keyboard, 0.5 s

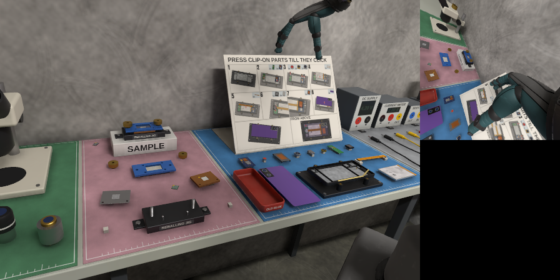R 212 91 696, 0 100 0, -79 0 62, 81, tips 13 -10 103, 18 89 104, 3 90 105. Base. Camera 407, 3 43 90, 100 -7 0

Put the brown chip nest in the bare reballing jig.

> a1 B 39 63 -2.7
